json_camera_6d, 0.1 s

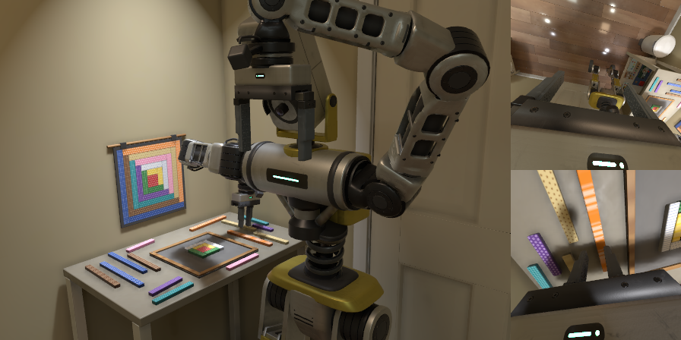R -41 205 1693, -6 99 13, -68 5 -73, 30. L 27 -34 669, 3 97 23, -72 -14 68, 110. Base. Camera 628, -3 -97 -22
{"right": {"position": [-0.041, 0.205, 1.693], "rotation": [0.734, 0.131, -0.667, -0.677, 0.051, -0.735], "gripper": 0.030}, "left": {"position": [0.027, -0.034, 0.669], "rotation": [-0.693, 0.181, -0.698, -0.720, -0.137, 0.680], "gripper": 0.110}, "base": [0.000, 0.000, 0.000]}

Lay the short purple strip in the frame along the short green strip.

{"right": {"position": [0.004, 0.199, 1.738], "rotation": [0.741, 0.132, -0.659, -0.672, 0.139, -0.727], "gripper": 0.030}, "left": {"position": [0.027, -0.034, 0.669], "rotation": [-0.693, 0.181, -0.698, -0.720, -0.136, 0.680], "gripper": 0.110}, "base": [0.000, 0.000, 0.000]}
